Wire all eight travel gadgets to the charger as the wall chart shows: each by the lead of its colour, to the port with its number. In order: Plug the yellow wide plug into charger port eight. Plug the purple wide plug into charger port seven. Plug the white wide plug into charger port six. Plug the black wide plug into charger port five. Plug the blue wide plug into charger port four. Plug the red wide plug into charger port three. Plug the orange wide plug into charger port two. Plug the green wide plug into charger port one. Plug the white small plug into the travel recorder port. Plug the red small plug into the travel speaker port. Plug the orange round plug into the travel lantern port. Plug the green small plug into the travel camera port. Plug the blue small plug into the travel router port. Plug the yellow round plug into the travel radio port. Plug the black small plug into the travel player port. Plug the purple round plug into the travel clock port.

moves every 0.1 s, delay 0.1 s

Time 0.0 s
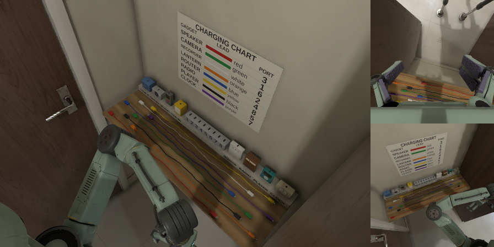C551 R496707299500600500411500546120e446674369

hold
B503502496
B509509487
B518517475
B527524464
B534530456
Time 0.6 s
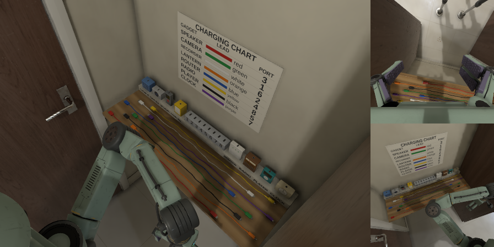C551 R497706300500600500414500551120e449674372

B538533450
B540534447
B540534447
B535531452
B530527458
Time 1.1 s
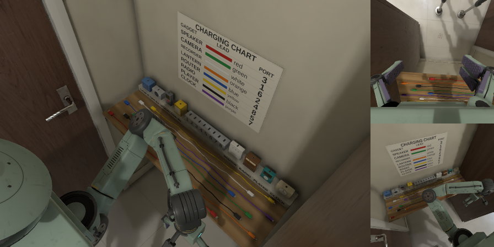C551 R502707307500600500425500566120e468674385

B524521467
B515513480
hold
hold
hold
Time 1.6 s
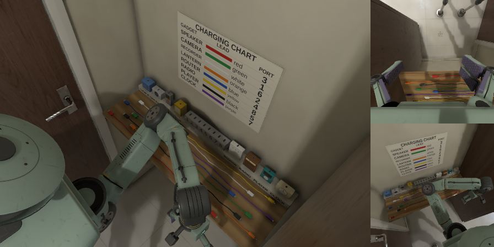C551 R505707309500600500431500573120e480674391

hold
hold
hold
R500499500
R500495500e500495500
R500487500e500487500
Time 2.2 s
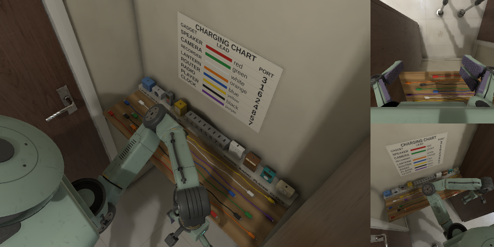C551 R504706308500600500431500572120e479674390

R500481500e500481500
R500481500e500480500
R500484500e500483500
R500492500e500491500
hold
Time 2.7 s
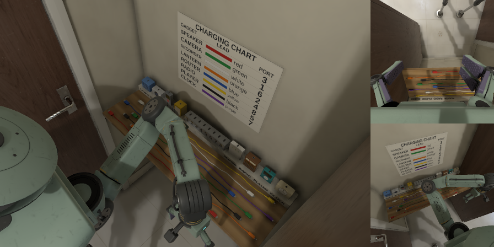C551 R504697308500600500431500572120e479665390

hold
hold
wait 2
R503500500499499499500
R509501501497497496500e494500505
R517501502495495492500e487499510
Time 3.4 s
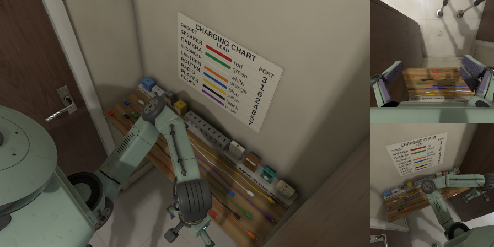C551 R505697308501600499431501572120e479664391

R525500505493493489500e481500514
R532498508491491485500e476501517
R540494512490490481500e471501519
R545489518489490477500e464502521
R548483526490490474500e458501521
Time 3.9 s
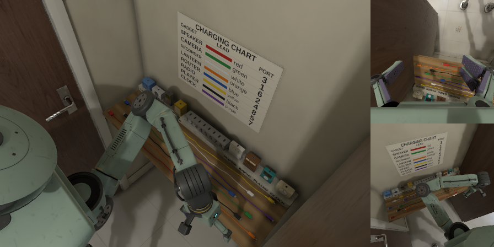C551 R520696312525596488425528560120e468664398

R547476533492491472500e453500520
R546467541493492469500e448501518
R538461545496494468500e446502515
R530455549500495466500e443502512
R519453548503497467500e444502507
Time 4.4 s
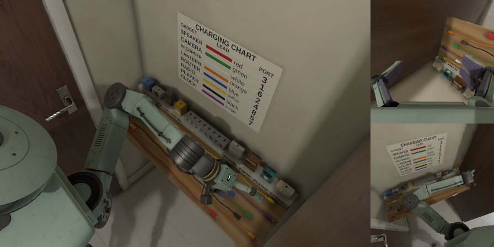C551 R545682332572567484444571543120e443665407

R510451547506499468500e442501503
R499453542509500470500e444501499
R491457535511501473500e448502496
R485463528513502477500e453502493
R482471521513503481500e458503492
